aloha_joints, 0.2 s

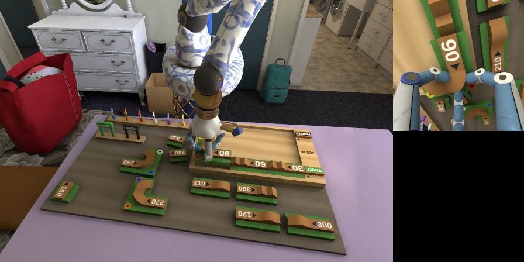R joints -48 51 -47 117 60 41 10, 462 71 67, 0 0 -100, 65 -76 0, 28, tips 0 -25 133, 18 10 132, -17 10 133. Torso joints 577. Base. Camera 982 78 594, -76 -5 -65, -7 100 0
[-0.839, 0.887, -0.822, 2.037, 1.052, 0.712, 0.182, 0.19, 0.000, -0.025, 0.133, 0.018, 0.010, 0.132, -0.017, 0.010, 0.133, 0.577, 0.000, 0.000, 0.000]

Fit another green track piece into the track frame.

[-0.822, 0.890, -0.807, 2.039, 1.063, 0.710, 0.165, 0.09, 0.000, -0.014, 0.128, 0.012, 0.002, 0.127, -0.011, 0.001, 0.127, 0.577, 0.000, 0.000, 0.000]
